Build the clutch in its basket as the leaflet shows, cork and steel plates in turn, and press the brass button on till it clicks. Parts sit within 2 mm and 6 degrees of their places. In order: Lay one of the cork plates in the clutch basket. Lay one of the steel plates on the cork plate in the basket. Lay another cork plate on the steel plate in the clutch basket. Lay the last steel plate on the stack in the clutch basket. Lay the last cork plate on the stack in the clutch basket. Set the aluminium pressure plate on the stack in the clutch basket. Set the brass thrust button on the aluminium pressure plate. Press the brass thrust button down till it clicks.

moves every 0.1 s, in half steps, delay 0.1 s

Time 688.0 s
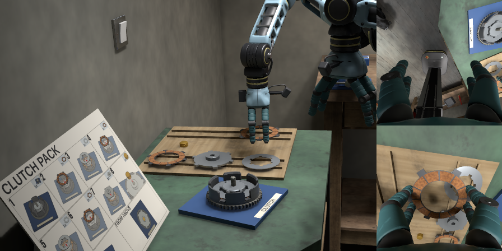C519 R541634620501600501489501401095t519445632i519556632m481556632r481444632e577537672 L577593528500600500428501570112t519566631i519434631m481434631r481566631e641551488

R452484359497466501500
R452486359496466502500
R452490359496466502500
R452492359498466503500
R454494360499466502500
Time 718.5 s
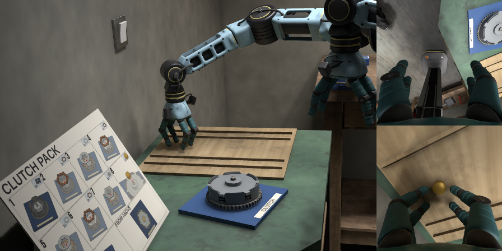C519 R483648648501600500580500439039t519473631i519528631m481528631r481473631e554565660 L577593528500600500428501570112t519566631i519434631m481434631r481566631e641552488

hold
hold
Rt500505500i500494500m500494500r500506500
Rt500511500i500488500m500488500r500512500
Rt500511500i500488500m500488500r500512500
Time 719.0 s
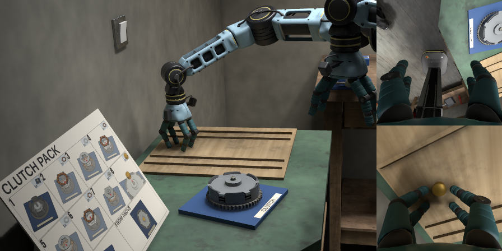C519 R483649649500600500580500439039t519473631i519528631m481528631r481473631e554565660 L577593528500600500428501570112t519566631i519434631m481434631r481566631e641552488

Rt500501500i500497499m500497499r500503499
R503498499t500504498i500491497m500492497r500507497
Rt500509496i500484493m500487494r500513494
R503496499t500512495i500481492m500484493r500516493
R503488499t500511496i500483493m500488495r500512495
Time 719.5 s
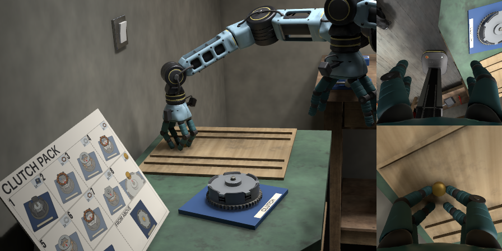C519 R483649648500600500580500439022t519481630i519518630m481513629r481487629e554565660 L577593528500600500428501570112t519566631i519434631m481434631r481566631e641552488

R504478498t500512496i500482493
R506460490
R512442477
R520430449
R531430418
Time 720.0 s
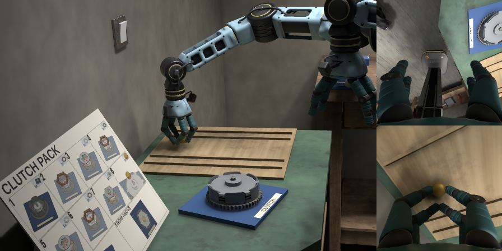C519 R483644647500600500580500439020t519482630i519518630m481506626r481494626e554562661 L577593528500600500428501570112t519566631i519434631m481434631r481566631e641552488

R538444391
R543460376
R545474370
R544482367
R547486366
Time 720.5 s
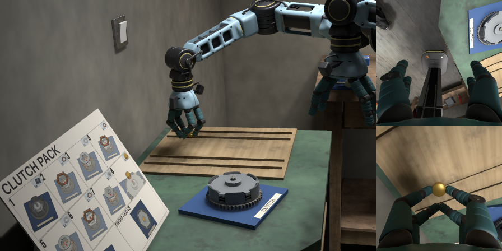C519 R490634626500600501580500439020t519482630i519518630m481506626r481494626e555558662 L577593528501600500428501570112t519566631i519434631m481434631r481566631e641552488

R547486366
R547484366
R545484365e467564448
R545486365
R545490365
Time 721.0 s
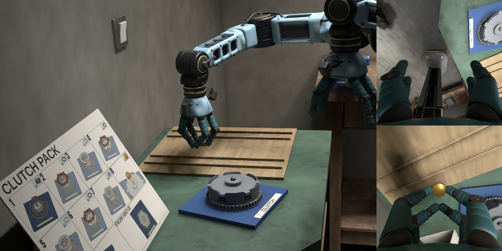C519 R499631599500600500579500439020t519482630i519518630m481506626r481494626e551569655 L577593528500600500428501570112t519566631i519434631m481434631r481566631e641551488

R547492366
R547496366
R548496365
R546498368
R542500382
